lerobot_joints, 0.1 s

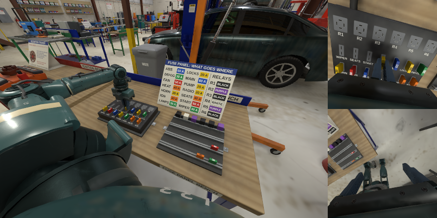R joints 153 35 -120 86 -42 105 -136, 393 -201 440, 0 0 -100, 0 -100 0, 110. L joints 121 101 -122 99 83 -89 17, 315 562 77, 0 1 -100, 31 -95 -1, 8. Torso joints 348. Base. Head 43 40. Camera 91 58 486, 56 52 -64, 68 -73 0
{"right_j1.pos": 153.1, "right_j2.pos": 34.5, "right_j3.pos": -119.9, "right_j4.pos": 86.2, "right_j5.pos": -41.9, "right_j6.pos": 105.1, "right_j7.pos": -135.6, "right_grip.pos": 100, "left_j1.pos": 120.8, "left_j2.pos": 101.5, "left_j3.pos": -122.1, "left_j4.pos": 98.9, "left_j5.pos": 83.3, "left_j6.pos": -89.3, "left_j7.pos": 17.4, "left_grip.pos": 7, "t1.pos": 348.5, "forward.pos": 0.0, "left.pos": 0.0, "turn_left.pos": 0.0, "pan.pos": 43.0, "tilt.pos": 40.0}

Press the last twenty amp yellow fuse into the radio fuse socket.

{"right_j1.pos": 153.0, "right_j2.pos": 34.4, "right_j3.pos": -119.9, "right_j4.pos": 86.0, "right_j5.pos": -41.9, "right_j6.pos": 105.1, "right_j7.pos": -135.6, "right_grip.pos": 100, "left_j1.pos": 120.2, "left_j2.pos": 101.2, "left_j3.pos": -123.0, "left_j4.pos": 98.5, "left_j5.pos": 83.5, "left_j6.pos": -88.0, "left_j7.pos": 17.3, "left_grip.pos": 0, "t1.pos": 348.3, "forward.pos": -0.2, "left.pos": -0.1, "turn_left.pos": 0.0, "pan.pos": 42.9, "tilt.pos": 39.9}
